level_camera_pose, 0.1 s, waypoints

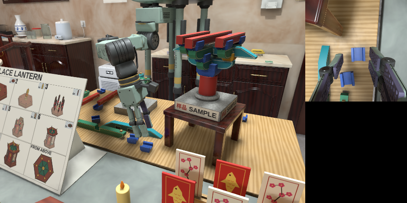R -30 338 585, 26 96 -10, -38 1 -92, 47. Base. Camera 421, -1 39 92, 100 2 0
R492584396526596490462501408047 B500500500

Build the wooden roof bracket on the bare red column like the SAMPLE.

R492589395528596490466500406047
